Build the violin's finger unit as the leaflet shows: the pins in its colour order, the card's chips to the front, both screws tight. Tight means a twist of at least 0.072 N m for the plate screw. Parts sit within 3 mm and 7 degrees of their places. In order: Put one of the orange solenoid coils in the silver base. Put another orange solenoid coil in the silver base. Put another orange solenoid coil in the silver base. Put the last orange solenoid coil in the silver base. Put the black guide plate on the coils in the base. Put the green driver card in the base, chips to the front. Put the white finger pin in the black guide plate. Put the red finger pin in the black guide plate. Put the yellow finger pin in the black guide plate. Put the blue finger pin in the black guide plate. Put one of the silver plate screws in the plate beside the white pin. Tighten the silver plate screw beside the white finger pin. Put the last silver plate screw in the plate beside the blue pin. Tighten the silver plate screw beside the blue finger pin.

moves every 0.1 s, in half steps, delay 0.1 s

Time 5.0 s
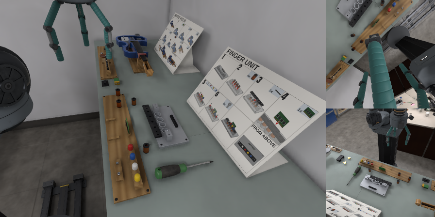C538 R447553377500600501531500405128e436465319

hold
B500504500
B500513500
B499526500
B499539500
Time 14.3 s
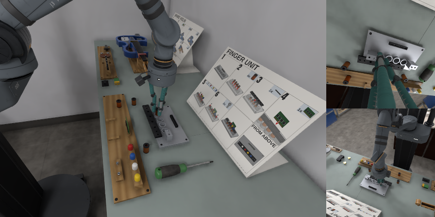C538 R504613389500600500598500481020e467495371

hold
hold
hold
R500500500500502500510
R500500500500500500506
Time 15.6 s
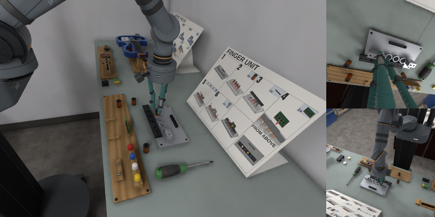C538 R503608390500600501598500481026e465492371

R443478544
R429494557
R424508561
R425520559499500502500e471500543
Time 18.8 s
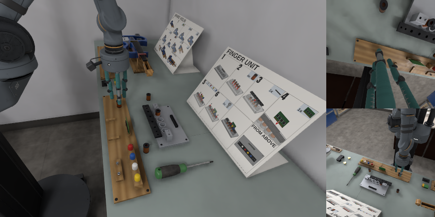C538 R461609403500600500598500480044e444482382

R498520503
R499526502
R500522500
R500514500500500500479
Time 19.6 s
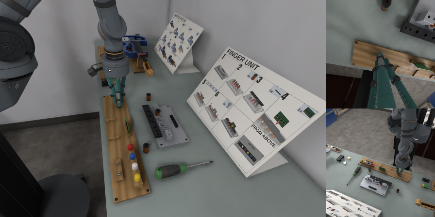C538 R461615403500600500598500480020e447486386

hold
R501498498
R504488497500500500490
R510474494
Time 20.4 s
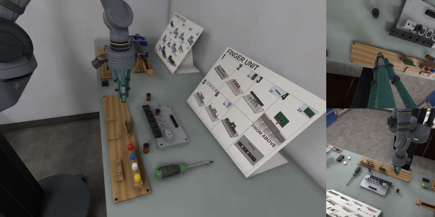C538 R469603399500600500598500481019e445480378

R608476451
R612496448
R605514451
R593524456
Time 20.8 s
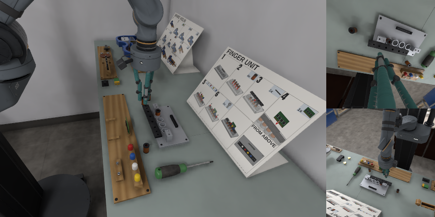C538 R492600388499600500598501480019e455482369

R571534467
R548538479
R525530489
R509518496
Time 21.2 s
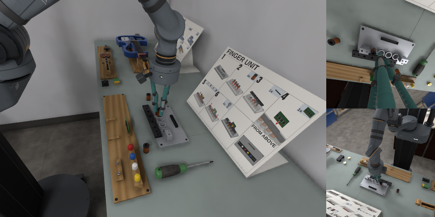C538 R506607382499600500598501480019e465491366

R502508501
hold
hold
R500500500
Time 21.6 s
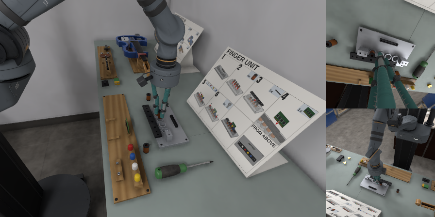C538 R506608382500600500598500480019e467493366

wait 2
R498504499
R498508499
R500514500
R500518500
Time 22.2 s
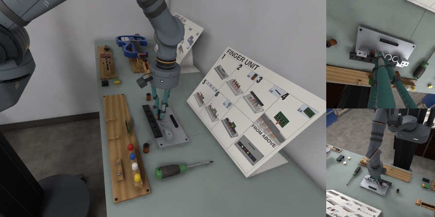C538 R506610382500600500598500480019e467493366

R500518500
R500516500
R500512500
R500506500
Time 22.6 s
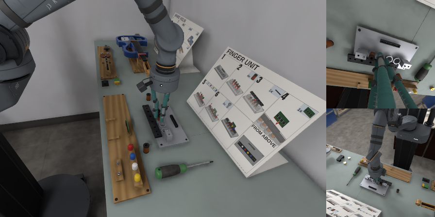C538 R506614382500600500598500480019e469496366

R500502500
hold
hold
R500504500500500500510
R500504500500500500507
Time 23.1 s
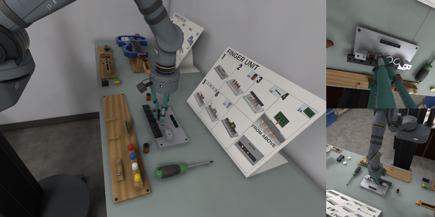C538 R506614382500600500598500480019e469496366

hold
hold
R500494500
R500484500
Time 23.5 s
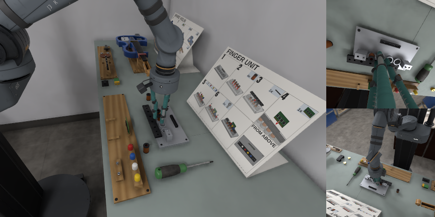C538 R506614382500600500598500480026e469496366

R497470496
R497454489
R491454472500500500518
R484468452
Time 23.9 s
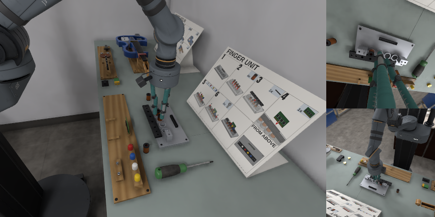C538 R506607380501600500598499481026e466492365

R477486430
R473496409
R469504400
R469512404
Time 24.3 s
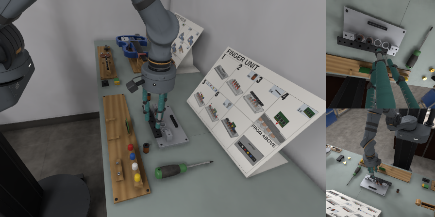C538 R501604363501600500598499480044e462486354

R474522419
R482530442
R488530464
R494520483
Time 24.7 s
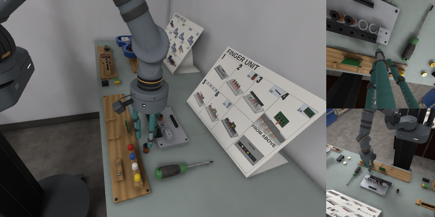C538 R496609348500600500598500481044e460486343

R498510495
hold
hold
hold
hold
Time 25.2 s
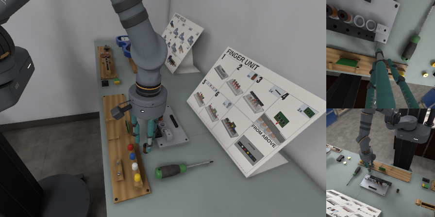C538 R495611346500600500598500480044e462488342

hold
R502506501500500500489
R503512499
R503520499
R500524500
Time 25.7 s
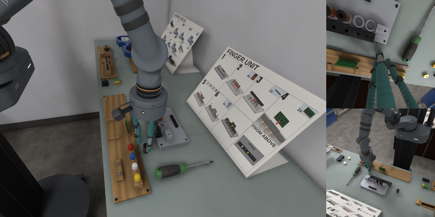C538 R496613346500600500598500480033e463489342

R500522500
R500514500500500500479
R500508500
hold
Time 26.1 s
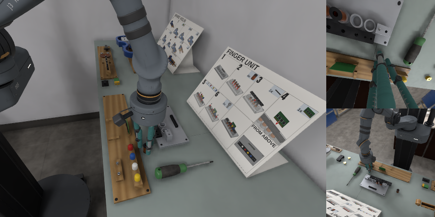C538 R495617346500600500598500480026e465492342

hold
hold
hold
R500498500
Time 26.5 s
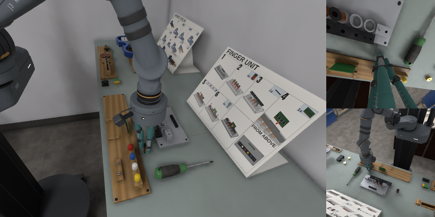C538 R496617346500600500598500480020e465492342

R501490503500502500490
R502476505500506500500
R509458512500518500500
R517444523499534502500
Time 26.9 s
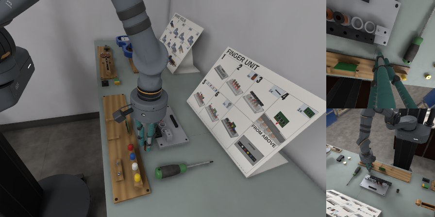C538 R496613347500600500597500477020e464490342

R528442536499554502500
R537452548500568500500
R545470555500580500500e509506533
R546490558500582500500
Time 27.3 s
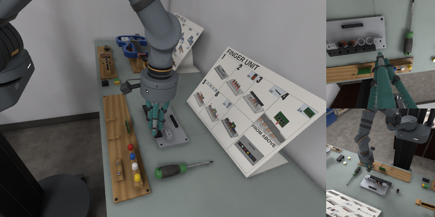C538 R503602356500600500578500438020e461485347

R539506549500572500500
R531516538498558499500
R520526525499538497500
R510532515501520498500
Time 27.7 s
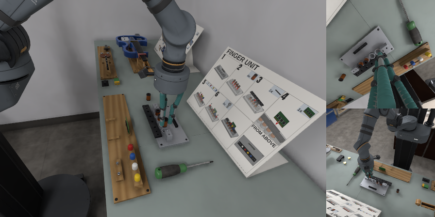C538 R510604366499600499538500408020e467490355

R504524505501510498500
R502514501
hold
R498502499
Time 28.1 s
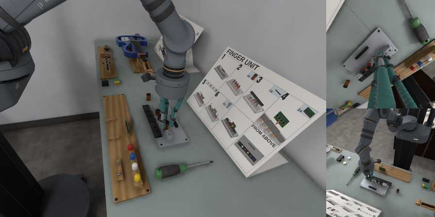C538 R511609367500600500532500405020e469493357

R500500500
hold
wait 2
R499502497
R499506497
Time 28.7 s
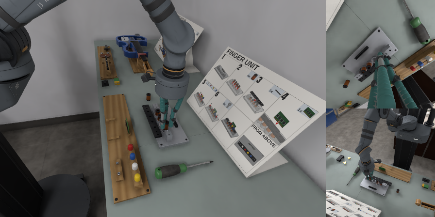C538 R511609367500600500532500405020e469494357

R499514497
R501520498
R500520500
R500516500
